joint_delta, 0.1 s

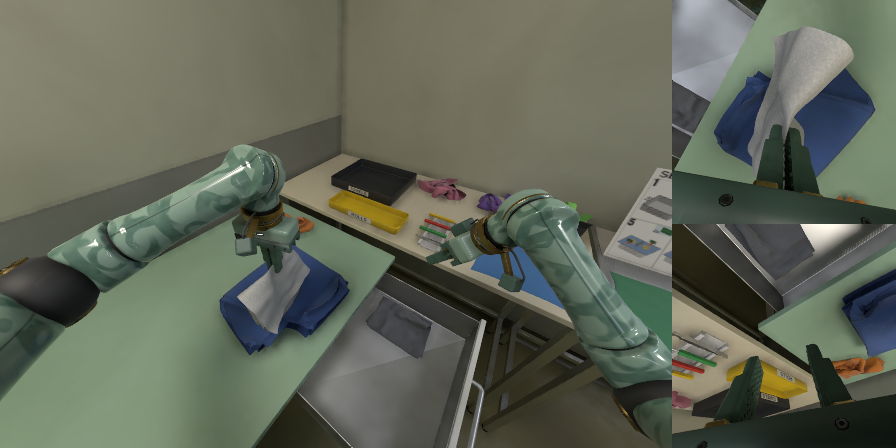R joints 26 44 -5 125 94 -121 52, 472 -305 1028, 49 19 -85, -36 93 0, 44. L joints 81 19 -67 93 130 -140 99, 479 70 1045, -1 2 -100, 41 91 1, 4. Torso joints 358. Base. Head -8 38. Camera 145 -14 1407, 78 -11 -62, -14 -99 0

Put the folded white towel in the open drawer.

R501499499499499500500500 L499500501499499500499501 B499501440
